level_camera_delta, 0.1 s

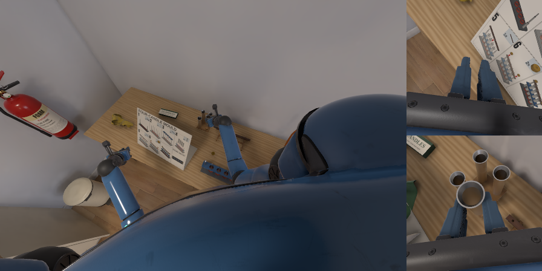R 39 767 563, -34 71 61, 87 0 49, 27. L -449 726 314, -21 71 67, 96 0 30, 16. Base. Camera 1739, 0 87 49, 100 0 0

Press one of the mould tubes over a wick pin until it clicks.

R508459476500492500473 L500500500 B500500500
